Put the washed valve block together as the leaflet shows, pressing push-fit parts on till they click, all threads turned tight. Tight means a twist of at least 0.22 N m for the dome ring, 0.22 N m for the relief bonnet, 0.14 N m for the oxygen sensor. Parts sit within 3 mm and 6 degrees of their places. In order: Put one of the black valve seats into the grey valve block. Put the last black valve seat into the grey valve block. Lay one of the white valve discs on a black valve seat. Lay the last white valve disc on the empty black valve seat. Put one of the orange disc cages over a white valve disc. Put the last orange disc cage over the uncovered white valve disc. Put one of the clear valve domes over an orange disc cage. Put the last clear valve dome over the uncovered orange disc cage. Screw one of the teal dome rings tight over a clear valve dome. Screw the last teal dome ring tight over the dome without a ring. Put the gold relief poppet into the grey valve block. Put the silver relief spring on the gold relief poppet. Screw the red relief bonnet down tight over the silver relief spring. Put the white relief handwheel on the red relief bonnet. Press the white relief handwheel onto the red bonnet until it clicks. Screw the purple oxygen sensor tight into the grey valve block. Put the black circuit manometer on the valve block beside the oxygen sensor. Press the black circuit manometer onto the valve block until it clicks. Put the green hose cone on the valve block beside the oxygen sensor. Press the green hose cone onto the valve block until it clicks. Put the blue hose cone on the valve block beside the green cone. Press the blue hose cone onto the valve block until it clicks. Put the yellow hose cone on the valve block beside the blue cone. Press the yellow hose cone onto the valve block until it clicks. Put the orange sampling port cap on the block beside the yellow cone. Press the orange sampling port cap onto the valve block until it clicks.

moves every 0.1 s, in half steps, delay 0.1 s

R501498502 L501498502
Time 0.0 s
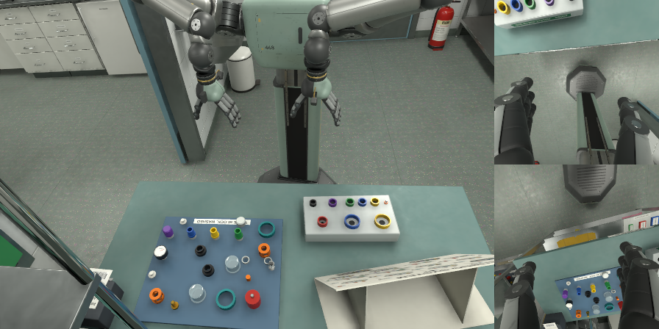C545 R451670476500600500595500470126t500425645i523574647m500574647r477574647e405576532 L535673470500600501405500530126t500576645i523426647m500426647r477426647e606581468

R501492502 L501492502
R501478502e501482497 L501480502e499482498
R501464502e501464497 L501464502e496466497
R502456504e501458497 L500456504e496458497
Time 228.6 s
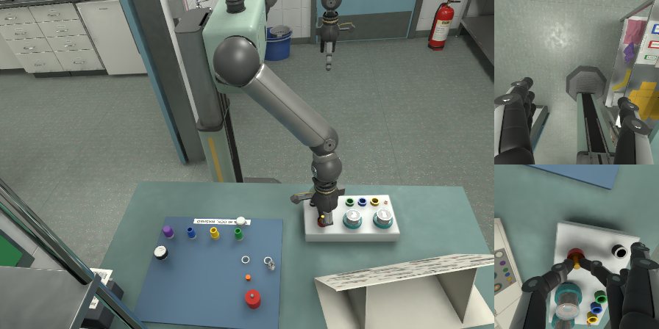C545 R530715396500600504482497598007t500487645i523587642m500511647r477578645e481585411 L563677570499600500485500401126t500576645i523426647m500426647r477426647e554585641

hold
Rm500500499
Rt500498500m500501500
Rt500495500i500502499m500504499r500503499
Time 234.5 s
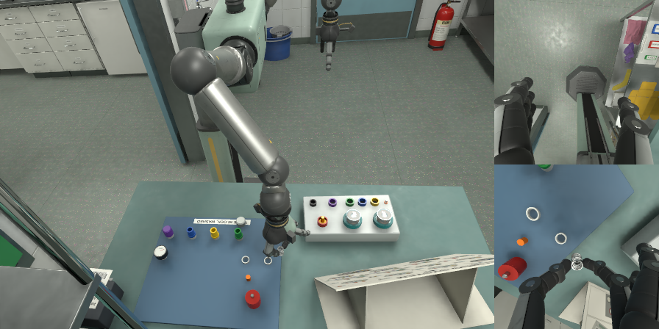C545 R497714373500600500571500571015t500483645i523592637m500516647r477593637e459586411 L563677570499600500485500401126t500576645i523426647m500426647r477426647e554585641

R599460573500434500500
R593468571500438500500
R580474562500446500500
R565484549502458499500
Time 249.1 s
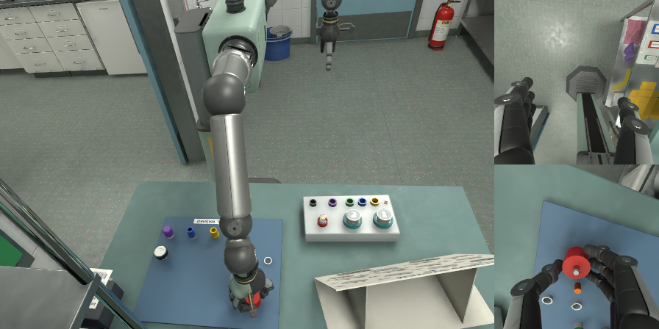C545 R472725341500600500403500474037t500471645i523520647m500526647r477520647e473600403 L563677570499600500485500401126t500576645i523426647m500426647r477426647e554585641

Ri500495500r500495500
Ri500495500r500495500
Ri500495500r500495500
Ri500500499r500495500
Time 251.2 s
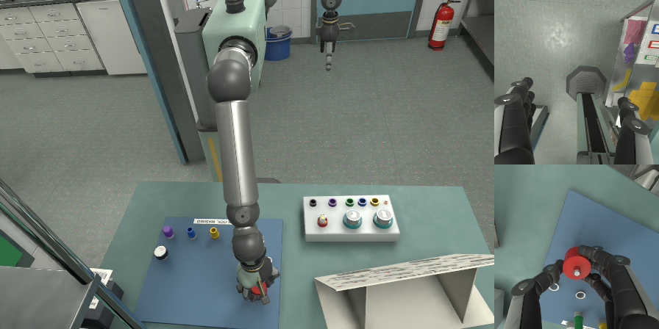C545 R479720348500600500409500459033t500475644i523508645m500525647r477510646e478592407 L563677570499600500485500401126t500576645i523426647m500426647r477426647e554585641

R582464585499428498500i500499500r500488495
R583462587500426500500t500520493
R586462588502424499500t500521492i500497499m500485495r500487494e555450551
R585464586502424499500e519454544
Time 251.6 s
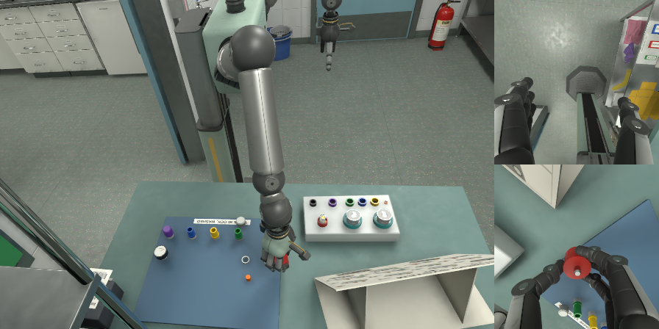C545 R497713365500600499443499418033t500475644i523507645m500525647r477510646e492579416 L563677570499600500485500401126t500576645i523426647m500426647r477426647e554585641

R584464584500426500500e489458534
R582462583500428500500e481464525
R574466576502432499500e481476516
R568472568502440499500e483488506
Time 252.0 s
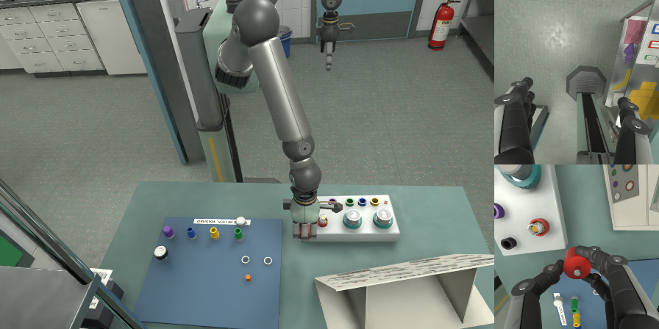C545 R516706383499600500494500400033t500475644i523507645m500525646r477510646e493570425 L563677570499600500485500401126t500576645i523426647m500426647r477426647e554585641

R554482554500456500500e488498499
R539492539500474500500i500498499e494504492
R520506524502488499500e496514486
R507512510e497518484
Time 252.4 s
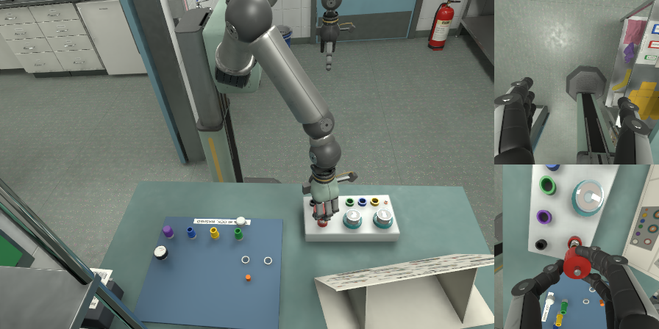C545 R529702395499600500528500404033t500475644i523507645m500525646r477510646e490568425 L563677571499600500485500401126t500576645i523426647m500426647r477426647e554585641

R501510502e498512487
Re502504495
hold
Ri500499500
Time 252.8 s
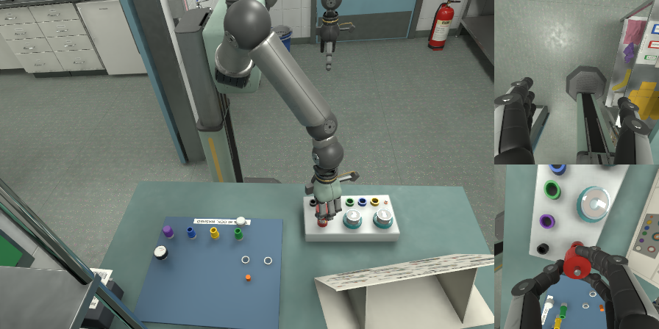C545 R530705396500600501530501405033t500475644i523507645m500525646r477510646e489571423 L563677570499600500485500401126t500576645i523426647m500426647r477426647e554585641

hold
hold
Rt500518494i500500501m500486496
Rt500514496i500503501m500488496r500490495
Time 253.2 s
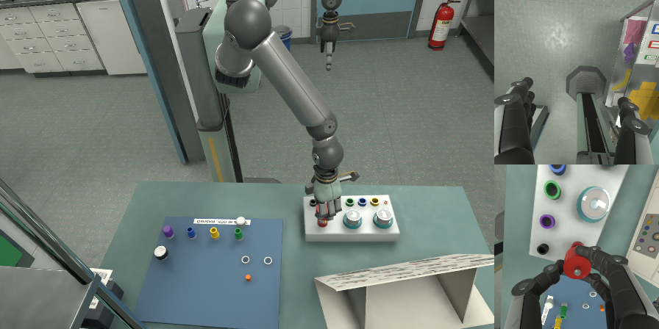C545 R530704396500600501530501404033t500475644i523508645m500525646r477510646e489571423 L563677570499600500485500401126t500576645i523426647m500426647r477426647e554585641

hold
hold
R499500503496500500500i500502501
R499502503489500501500e505504497
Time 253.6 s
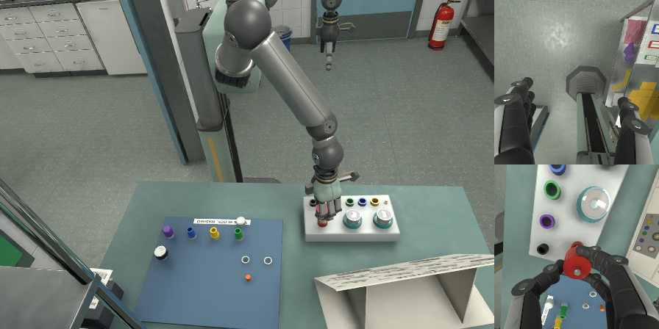C545 R530705396500600500529500404033t500475644i523508645m500525646r477510646e489571423 L563677570499600500485500401126t500576645i523426647m500426647r477426647e554585641

R499504503490500502500e501508493
R499506503e498512487
R498508501498500501500e498514487
R498508501
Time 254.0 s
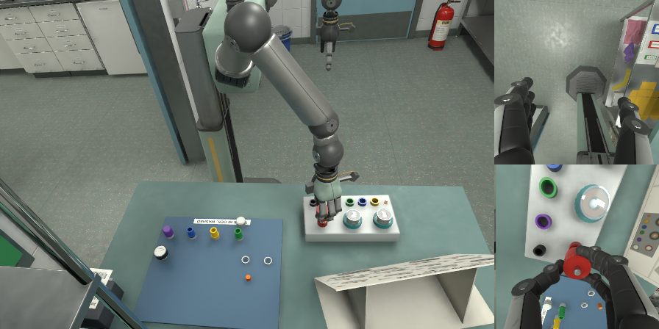C545 R530706396499600495529496405033t500475644i523508645m500525646r477510646e489572422 L563677570499600500485500401126t500576645i523426647m500426647r477426647e554585641

R499508503
R499508503
R499508503
R496508502
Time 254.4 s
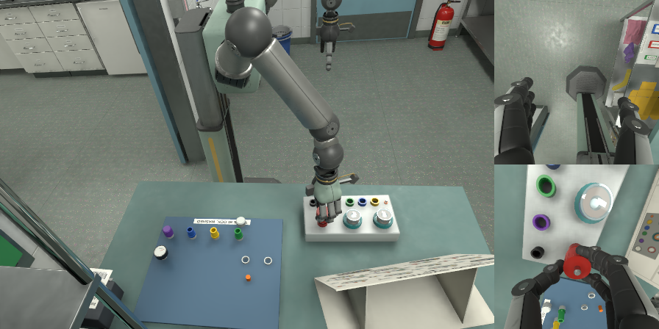C545 R530709396498600495529496405033t500475644i523508645m500525646r477510646e489574420 L563677570499600500485500401126t500576645i523426647m500426647r477426647e554585641

R496508502
R498508501
R499508503
R499508503
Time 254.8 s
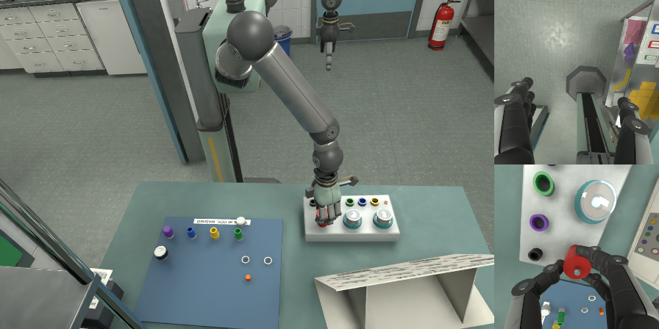C545 R530711396498600495529496405033t500475644i523508645m500525646r477510646e490575419 L563677570499600500485500401126t500576645i523426647m500426647r477426647e554585641

R499508503
R499508503
R498506501t500515495i500503501m500487496r500489495
R498498501
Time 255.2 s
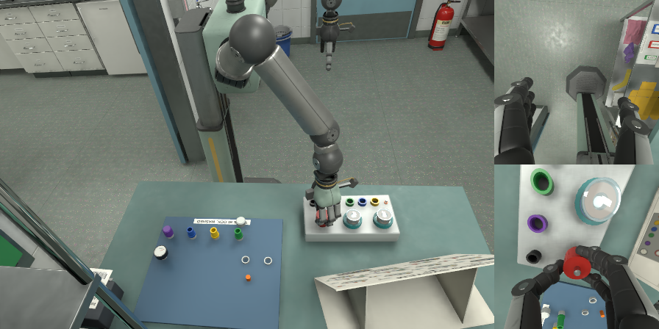C545 R530713396498600495529496405033t500475644i523508645m500525646r477510646e491577418 L563677571499600500485500401126t500576645i523426647m500426647r477426647e554585641

Rt500517494m500486496r500488495
Ri500502501
hold
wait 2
R498498501499522498500t500514496i500504502m500487496r500489496
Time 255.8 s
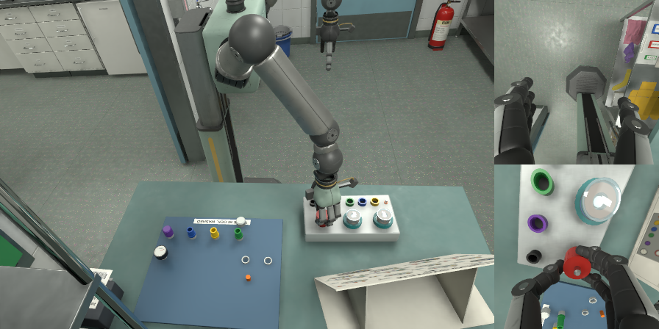C545 R530713396498600495529496405033t500475644i523508645m500525646r477510646e491577418 L563677571499600500485500401126t500576645i523426647m500426647r477426647e554585641

R498498501499548498500t500515495
R498498501498574496500t500517495i500503502m500486496r500488495
R498498501497596495500t500515495
R498498501497608495500
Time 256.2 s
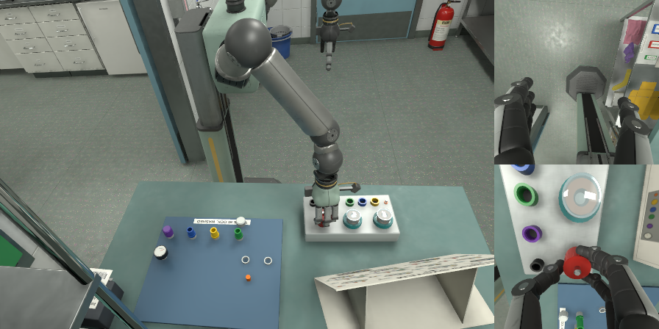C545 R530713396499600495497495400033t500475644i523508645m500525646r477510646e488579416 L563677571499600500485500401126t500576645i523426647m500426647r477426647e554585641

R498498501498610496500
R498498501497610495500t500518494i500502500m500485495
R498496501497608495500t500520493i500501500m500484495r500486494
R500496500497610495500t500521493i500501500m500483495
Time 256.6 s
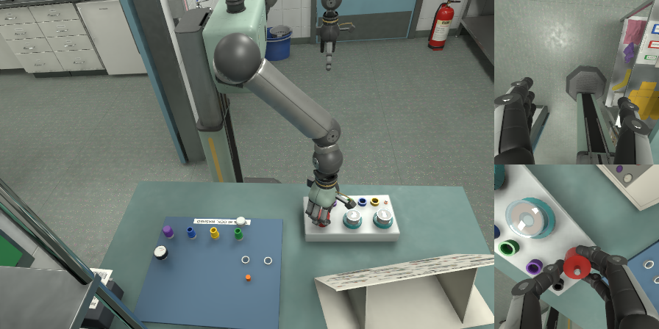C545 R530713396499600495425495433033t500475644i523508646m500525646r477510646e481584411 L563677570499600500485500401126t500576645i523426647m500426647r477426647e554585641

R500496500497610495500t500521492i500500501
R500496500497612495500i500500501
R500496500497610495500
R500496500497610493500e483524488
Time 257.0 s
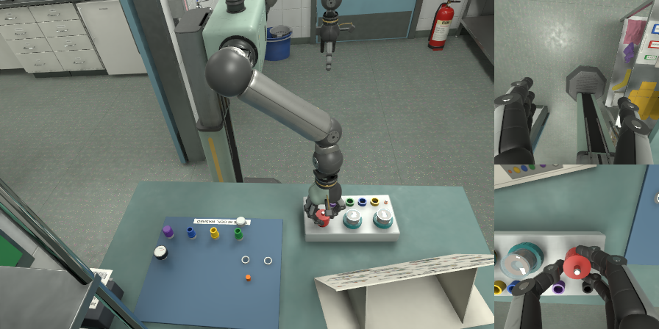C545 R530713396498600495400498510033t500475644i523508646m500525646r477510646e476590408 L563677570499600500485500401126t500576645i523426647m500426647r477426647e554585641

R500496500497610493500
R500496500497608493500
R500496500497608493500
R502496499497610493500
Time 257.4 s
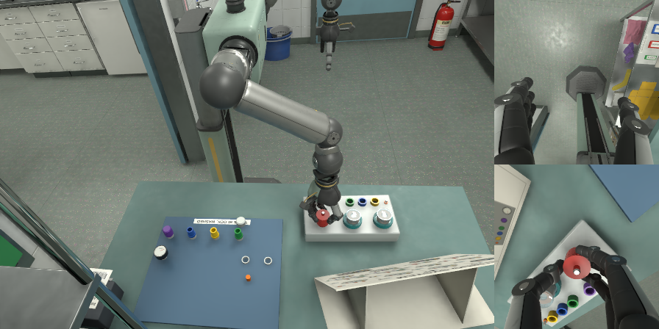C545 R530713396498600496439502579033t500475644i523508646m500525646r477510646e471596405 L563677570499600500485500401126t500576645i523426647m500426647r477426647e554585641

R502494499497610493500
R502494499497612493500
R502494499495610494500
R502494499496608495500e495522494
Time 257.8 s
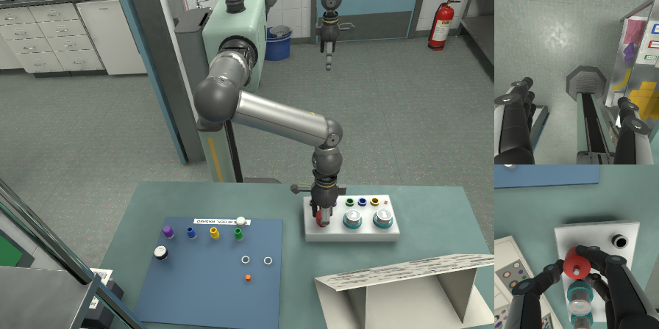C545 R530713396498600496517504598033t500475644i523508646m500525646r477510646e467602402 L563677570499600500485500401126t500576645i523426647m500426647r477426647e554585641

R502494499497610493500
R504494498495610494500
R503494496495610494500
R503494496497610493500
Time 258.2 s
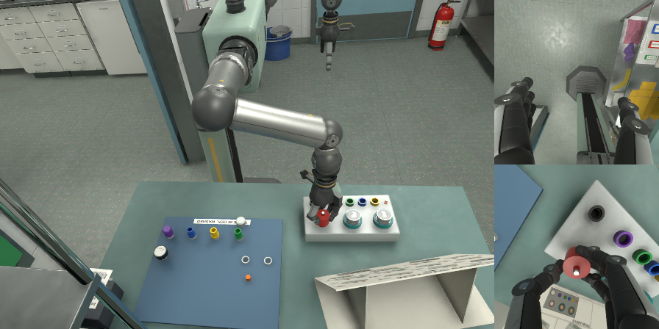C545 R530713396498600496577504563033t500475644i523507646m500525646r477510646e465607401 L563677570499600500485500401126t500576645i523426647m500426647r477426647e554585641

R503494496497610495500
R503494496496610495500e506498499
R503494496496610495500
R501494497497610493500
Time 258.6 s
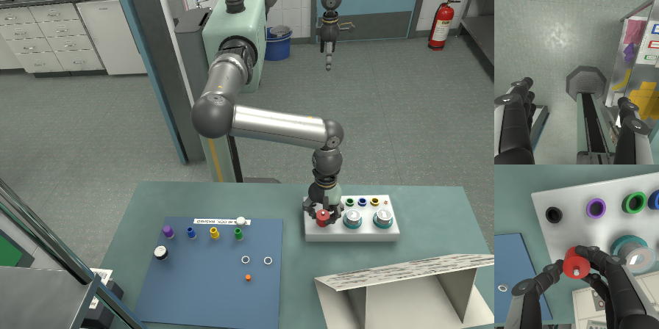C545 R530714396498600496597501477033t500474644i523507646m500524646r477510646e465610401 L563677570499600500485500401126t500576645i523426647m500426647r477426647e554585641

R500494496497604493500e497508499
R500494496497586495500
R501494497496562497500
R501494497496534497500
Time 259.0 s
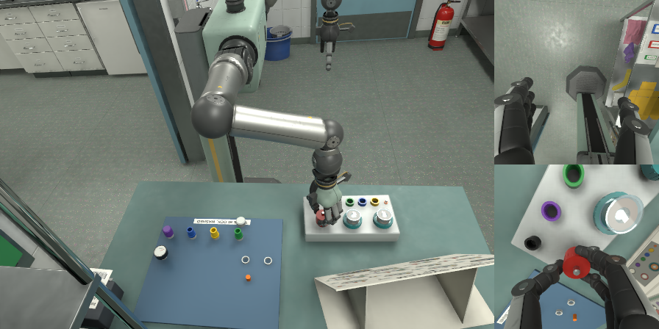C545 R530714396498600496561498421033t500474644i523507646m500524646r477510646e464611400 L563677570499600500485500401126t500576645i523426647m500426647r477426647e554585641

hold
hold
R498498501500500500500
hold
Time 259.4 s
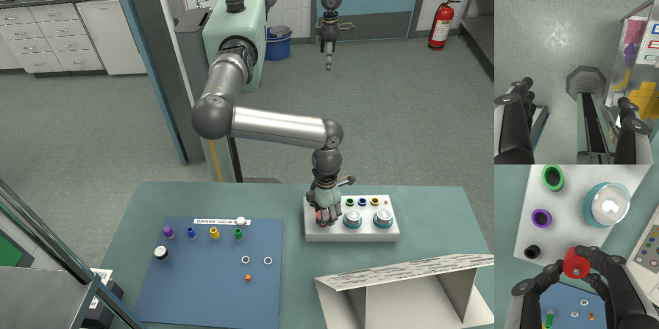C545 R530714396499600496542497409033t500474644i523507646m500524646r477510646e464612400 L563677570499600500485500401126t500576645i523426647m500426647r477426647e554585641

hold
hold
R496498502500500500500
hold
hold
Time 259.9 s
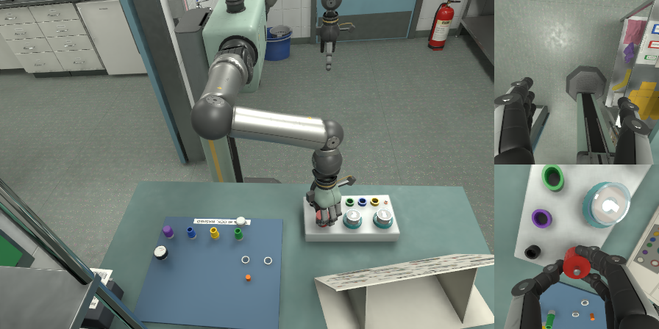C545 R530714396498600497541497409033t500474644i523507646m500525646r477510646e464612400 L563677570499600500485500401126t500576645i523426647m500426647r477426647e554585641

hold
Rt500520493i500502500m500484494r500487494
Rt500510497i500501500m500492498r500494497
Rt500499500i500500501m500500501r500500501
Ri500501500m500501500r500501500
Ri500501500
Rt500499500i500502500m500500499r500501499
Rt500499500i500503501m500501500r500502500
Rt500495500i500508501m500505500r500506500
Rt500490500i500518501m500509500r500515500
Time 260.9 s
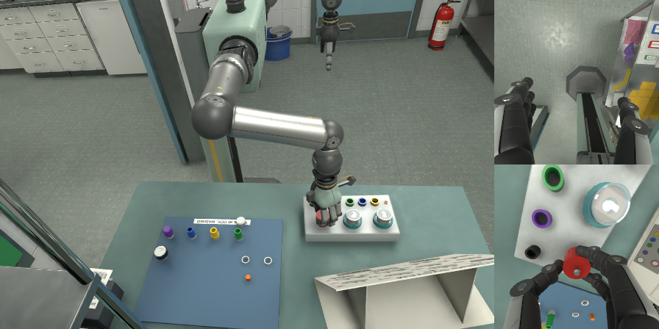C545 R530714397498600496541497409037t500472645i523508646m500527647r477512646e464612400 L563677570499600500485500401126t500576645i523426647m500426647r477426647e554585641

Ri500525500r500521499
Rt500495500i500527499m500504500r500515500
R499496503t500499500i500512500m500501500r500507500
Rt500501500i500502500m500498500
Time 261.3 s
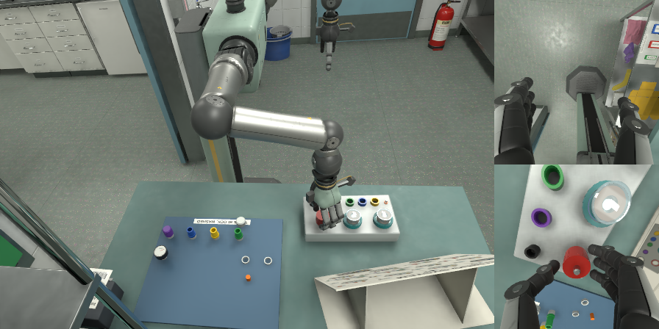C545 R530714396498600496541497409053t500464645i523530646m500535647r477530646e464612400 L563677570499600500485500401126t500576645i523426647m500426647r477426647e554585641

Rt500502500i500496501m500497500
Rt500503500m500497500r500499500
Rt500503500
hold
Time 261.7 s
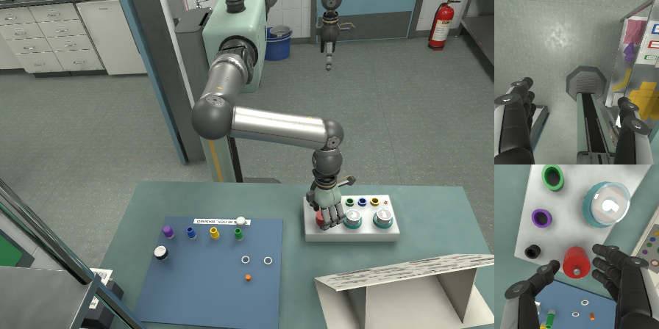C545 R530714396498600496541497409049t500465645i523532647m500532647r477531646e464612400 L563677570499600500485500401126t500576645i523426647m500426647r477426647e554585641

Rm500499500
hold
R498496501497492499500
R501494497496480500500
R501494497498464501500
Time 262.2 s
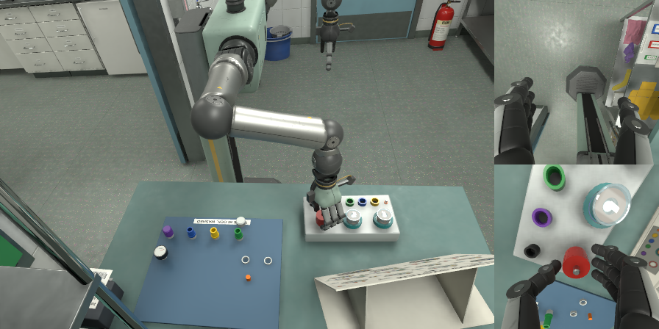C545 R530713396499600495545496411047t500467645i523531647m500531647r477531646e464611400 L563677570499600500485500401126t500576645i523426647m500426647r477426647e554585641

R498496501499448503500
R496498502500428504500
R496498502500408504500
R499498503501398506500
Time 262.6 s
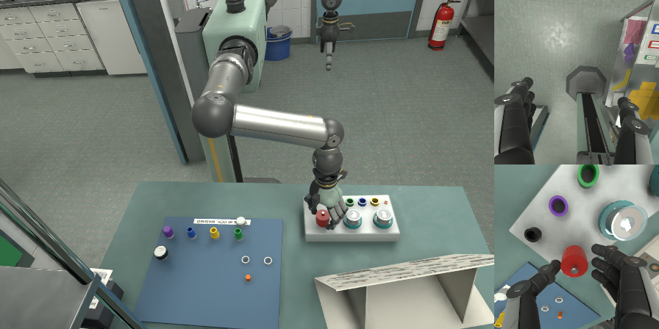C545 R530713396498600495580498440047t500467645i523531647m500531647r477531646e464611400 L563677570499600500485500401126t500576645i523426647m500426647r477426647e554585641

R497498504501398506500e510486502
R497498504501396506500
R499498503502396504500
R497498504502396504500
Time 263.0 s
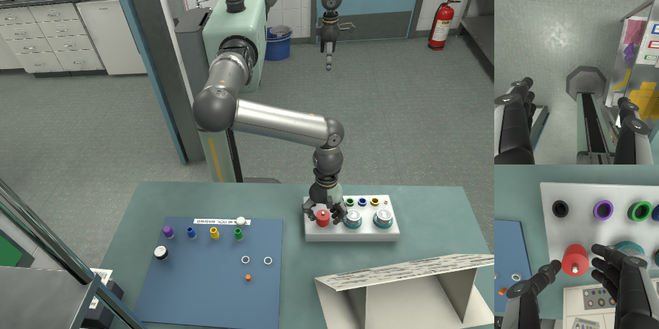C545 R530713396498600494600502503047t500467645i523531647m500531647r477531646e466607401 L563677570499600500485500401126t500576645i523426647m500426647r477426647e554585641

R496496502500398504500e512474507
R496498502501396506500
R499498503501396506500
R499498503500394504500
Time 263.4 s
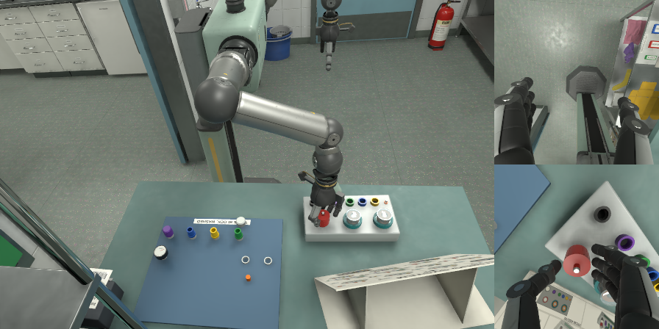C545 R530713396498600495561505579047t500467645i523531647m500531647r477531646e468602403 L563677570499600500485500401126t500576645i523426647m500426647r477426647e554585641

R497498504500396504500e516470510
R497498504503396505500
R497498504503396505500
R498498501500398504500
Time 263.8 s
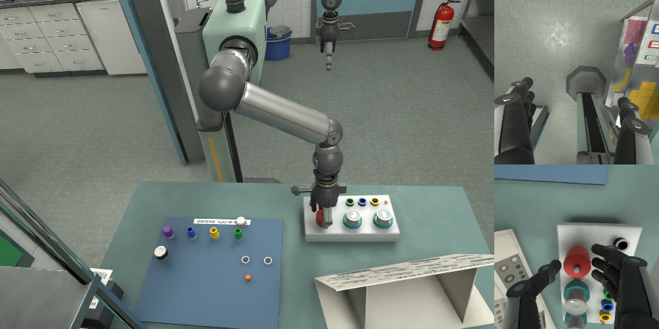C545 R530713396498600495498505600047t500467645i523531647m500531647r477531646e471596405 L563677570499600500485500401126t500576645i523426647m500426647r477426647e554585641

R496498502500396504500e522470514
R497498504502396504500
R497498504502396504500
R497498504500396504500
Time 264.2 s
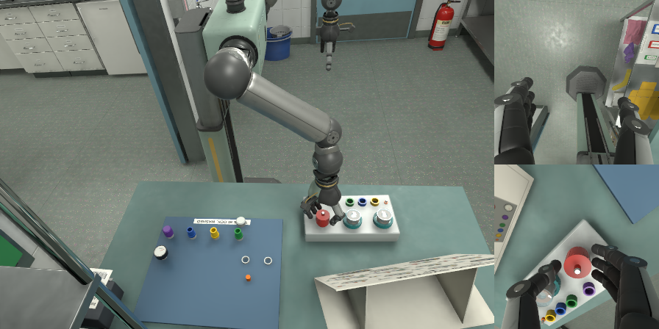C545 R530713396499600495422502562047t500467645i523531647m500531647r477531646e475590407 L563677570499600500485500401126t500576645i523426647m500426647r477426647e554585641

R499498503500396504500e530474517
R498498501501396506500
R496498502503398505500
R497498504502398504500
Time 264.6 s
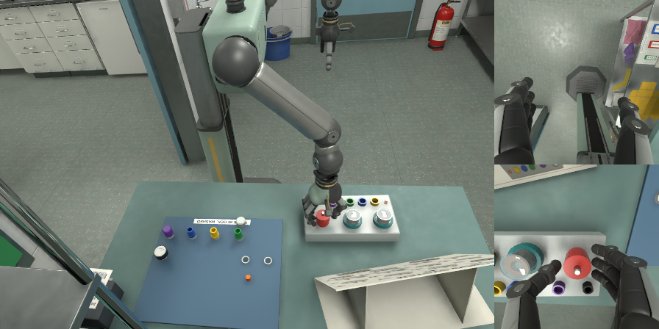C545 R530713396498600495401497490047t500467645i523531647m500531647r477531646e481585411 L563677570499600500485500401126t500576645i523426647m500426647r477426647e554585641

R497498504502396504500
R499496503502396504500e534478521
R498498501500396504500
R499498503500394504500
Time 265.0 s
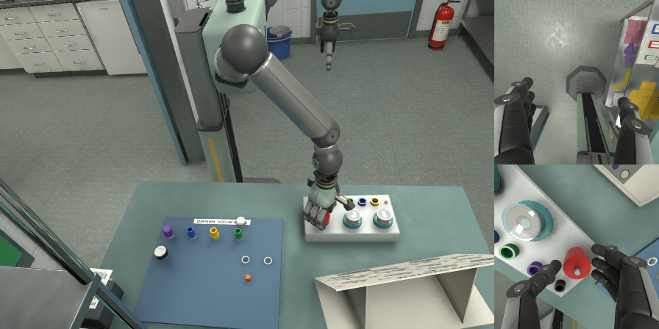C545 R530713396499600495436495423047t500467645i523531647m500531647r477531646e486580415 L563677570499600500485500401126t500576645i523426647m500426647r477426647e554585641

R497498504502396504500e510496506
R496498502502408504500
R496498502502422504500
R496498502502440504500t500503500i500496500m500496500r500497500
